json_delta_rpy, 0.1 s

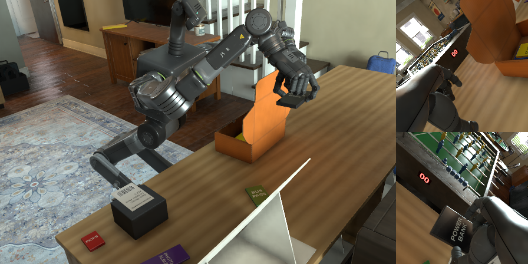R 637 -286 324, 2 -1 -100, 99 -17 2, 35, tips 15 13 112, 16 81 113, 6 45 62, -11 42 56, -22 42 51. L 488 263 172, 21 -26 -94, -59 74 -34, 49, tips 15 -3 125, 15 -90 125, 6 -44 74, -10 -40 66, -22 -39 59. Base. Camera 860 -1185 728, -45 76 -48, 88 48 -6

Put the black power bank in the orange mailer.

{"right": {"position": {"x": -28.8, "y": 6.3, "z": 0.3}, "rotation": {"roll": 0.1, "pitch": 0.4, "yaw": 3.8}, "grip": 0.20}}
